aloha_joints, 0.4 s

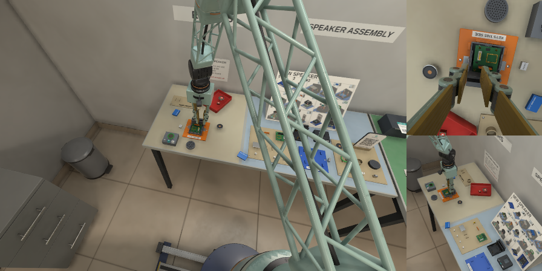R joints -30 56 100 -1 23 31, 725 397 86, 2 0 -100, -1 100 0, 27. Torso joints 282. Base. Camera 51 227 901, 57 13 -81, 23 -97 0
[-0.522, 0.977, 1.747, -0.018, 0.402, 0.534, 0.15, 0.282, 0.000, 0.000, 0.000]

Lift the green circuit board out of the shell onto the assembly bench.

[-0.544, 0.984, 1.780, 0.001, 0.378, 0.537, 0.15, 0.282, 0.000, 0.000, 0.000]
